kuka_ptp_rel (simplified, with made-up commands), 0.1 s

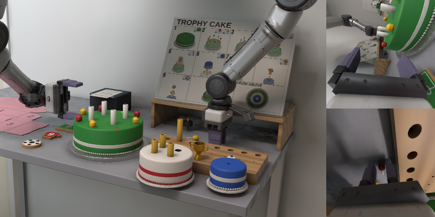R joints -53 34 -27 99 -6 -40 2, -75 -296 28, 0 0 -100, -70 71 0, 25. L joints -2 21 -40 68 103 -96 -37, 148 96 110, -64 -77 0, 0 0 -100, 94. Torso joints 608. Base. Camera -1219 235 465, 92 -29 -26, -29 -96 4

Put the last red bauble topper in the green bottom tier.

R: PTP_REL {A1 0.59, A2 -0.29, A3 -0.20, A4 -0.95, A5 0.09, A6 0.39, A7 -0.14}
